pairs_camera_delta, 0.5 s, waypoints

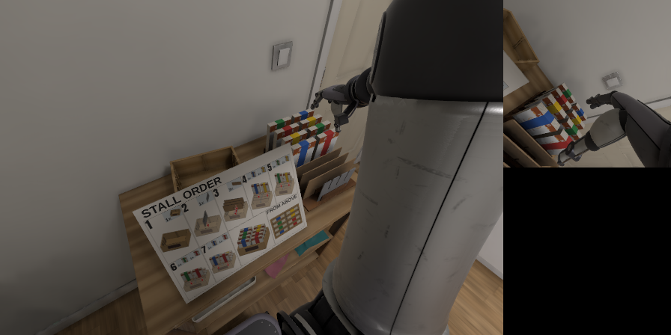R 202 -138 553, 10 47 88, -46 -76 46, 81, tips 13 -11 103, 20 89 104, 5 90 105, -8 34 56. Base. Head -29 49. Camera 649, 0 -66 -75

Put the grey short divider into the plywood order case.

position x=+49 y=+24 z=-31 rotation rx=-1.3 ry=-0.3 rz=-2.1 thumb thumb_x=+0 thumb_y=+0 thumb_z=+0 index index_x=+0 index_y=+0 index_z=+0 middle middle_x=+0 middle_y=+0 middle_z=+0 ring ring_x=+0 ring_y=+0 ring_z=+0 | base forward=+0 left=+0 turn_left=+0.0
